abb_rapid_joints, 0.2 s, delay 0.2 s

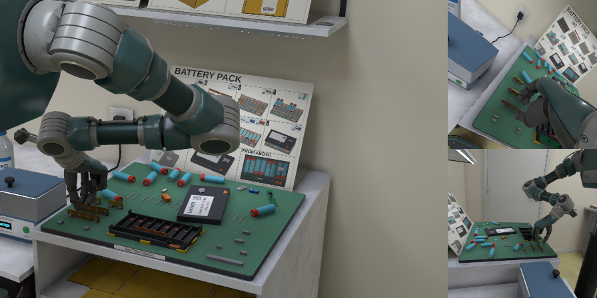R joints 54 23 -109 125 9 -97 108, 326 38 56, 0 0 -100, 100 2 0, 17, tips 15 31 124, 23 63 125, 7 62 125, -10 40 66, -21 39 60. Torso joints 835. Base. Camera -780 -726 677, 88 34 -34, 37 -93 4
MoveAbsJ [54.2,23.0,-109.0,125.2,9.0,-97.4,108.1], vmax, fine, tool0;
g_MoveTo 16.9;
Set_thumb [15.2,30.6,124.1];
Set_index [23.4,62.6,125.3];
Set_middle [6.6,62.5,124.8];
Set_ring [-9.8,39.9,66.2];
Set_little [-21.1,38.9,59.7];
Set_torso [835.2];
Set_base [0.0,0.0,0.0];

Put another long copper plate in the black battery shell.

MoveAbsJ [53.8,23.0,-109.3,124.3,8.4,-96.6,108.1], vmax, fine, tool0;
Set_thumb [15.0,30.3,124.1];
Set_index [23.3,62.2,125.3];
Set_ring [-9.8,39.8,66.2];
Set_little [-21.3,39.4,59.3];
Set_base [-0.1,-0.2,0.0];
